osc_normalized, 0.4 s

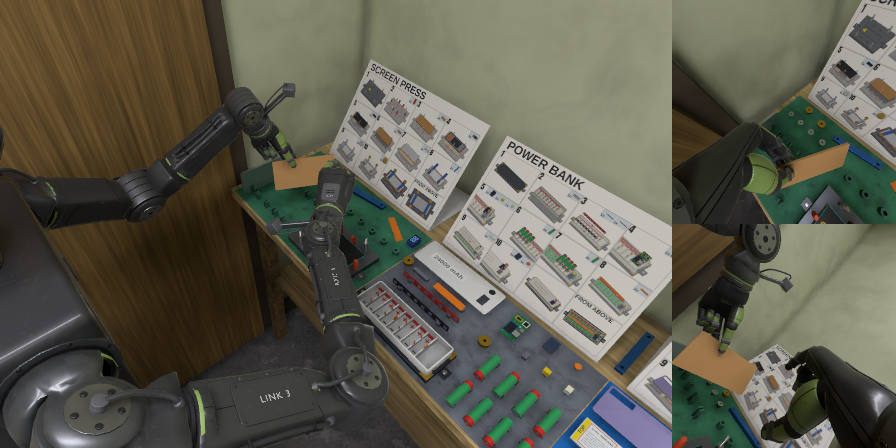R 635 94 186, 62 44 -65, 47 46 75, 58, tips 15 -3 124, 15 97 125, 6 43 74, -10 40 66, -21 39 60. L 636 258 154, 26 -46 -85, -40 -85 34, 0, tips 15 -40 124, 24 -54 125, 6 -54 125, -10 -41 57, -22 -41 52. Base. Camera 116 -487 862, 47 52 -72, 75 -66 1

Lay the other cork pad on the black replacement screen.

[0.000, 0.000, 0.000, 0.000, 0.000, 0.000, -0.20, 0.000, 0.000, 0.000, 0.000, 0.000, 0.000, 0.000, 0.000, 0.000, 0.000, 0.000, 0.000, 0.000, 0.000, 0.000, 0.131, -0.370, 0.044, -0.350, 0.144, -0.420, 0.99, 0.000, 0.000, 0.000, 0.000, 0.000, 0.000, 0.000, 0.000, 0.000, 0.000, -0.011, -0.003, 0.000, 0.000, 0.000, 0.000, 0.000, 0.000]
